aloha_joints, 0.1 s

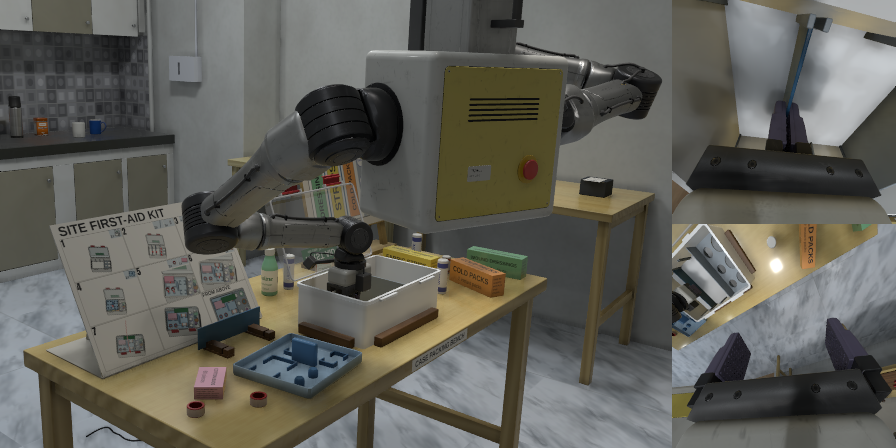R joints 143 83 -122 130 108 -102 48, 333 -389 438, 0 0 -100, 0 -100 0, 94. L joints 56 17 -100 108 52 -84 115, 328 -9 45, 0 1 -100, 32 -95 0, 2. Torso joints 408. Base. Camera -869 836 588, 81 -54 -23, -55 -83 3
[0.972, 0.290, -1.739, 1.888, 0.915, -1.462, 2.014, 0.02, 2.502, 1.443, -2.135, 2.273, 1.888, -1.777, 0.829, 1.00, 0.408, 0.000, 0.000, 0.000]

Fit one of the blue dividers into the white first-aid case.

[0.972, 0.290, -1.739, 1.888, 0.915, -1.462, 2.014, 0.17, 2.502, 1.443, -2.135, 2.273, 1.888, -1.777, 0.829, 1.00, 0.408, 0.000, 0.000, 0.000]
